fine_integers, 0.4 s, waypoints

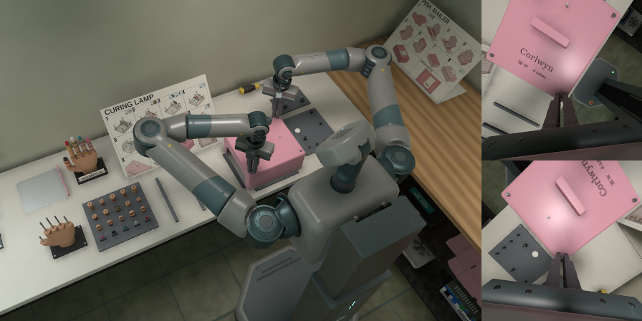R 570 -128 128, 0 0 -100, 74 67 0, 7. L 380 89 128, -1 0 -100, -77 -64 1, 7. Base. Camera -354 589 1464, 49 -30 -82, -47 -88 4
57034,-12766,12845,-12752,-28690,-28,727,38022,8872,12810,28396,-13338,-106,739,0,0,0

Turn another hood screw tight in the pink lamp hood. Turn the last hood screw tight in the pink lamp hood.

56957,-12879,12888,-24912,-19209,41,46,38082,8867,12855,18542,-25280,-98,44,1,-14,-3
